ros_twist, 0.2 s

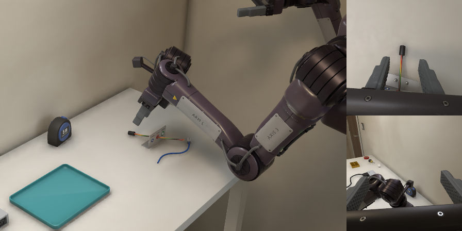R 470 41 401, 44 89 -7, 89 -44 12, 110. L 589 230 70, 39 15 -91, 35 -94 0, 44. Camera -403 1206 890, 58 -64 -50, -71 -70 7

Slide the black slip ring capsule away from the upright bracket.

right_twist: {linear: {x: 0.000, y: -0.003, z: 0.000}, angular: {x: 0.00, y: 0.00, z: 0.00}}
right_gripper: {position: 0.110}
left_twist: {linear: {x: 0.037, y: 0.020, z: -0.075}, angular: {x: -0.01, y: -0.04, z: 0.00}}
left_gripper: {position: 0.037}
